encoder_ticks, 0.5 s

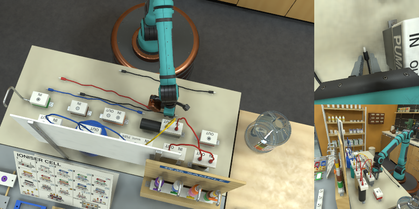R joints -31 1 117 9 54 102, 556 334 800, 6 19 -98, 97 24 11, 21. Base. Camera 1116 418 2494, -32 -10 -94, -43 90 5
1693,2056,3377,2154,2660,3207,21,0,0,2048

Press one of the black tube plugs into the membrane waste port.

1692,2059,3379,2154,2656,3207,0,0,0,2048
